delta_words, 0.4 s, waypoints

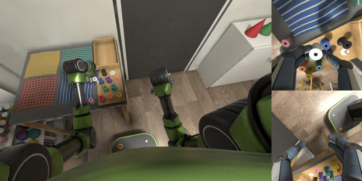R 127 674 354, 0 100 0, -33 0 -94, 60, tips 0 -39 145, 12 38 146, -12 38 146. L -270 696 424, 0 100 0, 35 0 94, 21, tips 0 19 144, 12 -20 146, -12 -18 146. Base. Camera 808, 0 90 44, 100 0 0

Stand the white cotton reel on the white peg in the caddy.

R right 0 tipaway 0 open 1t500499500i500501500m500501500 L right 88 down 10 away 120 cw 7 close 15t500483493i500514495m500514495 B500500500
